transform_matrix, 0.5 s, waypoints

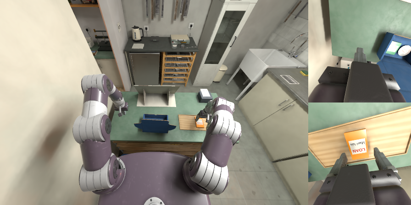R 489 -430 938, 0 0 -100, -7 -100 0, 84. L 495 243 1052, 7 0 -100, -1 -100 0, 0. Base. Head 0 52. Camera 18 -1 1793, 62 0 -79, 0 -100 0
right matrix: 0.997 -0.075 0.001 0.489 -0.075 -0.997 -0.003 -0.430 0.001 0.003 -1.000 0.938; gripper: 0.084
left matrix: 0.997 -0.008 0.071 0.495 -0.008 -1.000 0.004 0.243 0.071 -0.005 -0.997 1.052; gripper: 0.000
base: 0.000 0.000 0.000
head: -0.001 0.902

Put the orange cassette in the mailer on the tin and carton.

right matrix: 0.997 -0.083 0.005 0.496 -0.083 -0.997 -0.005 -0.428 0.006 0.005 -1.000 0.891
left matrix: 0.998 -0.008 0.069 0.496 -0.008 -1.000 0.005 0.242 0.069 -0.005 -0.998 1.052
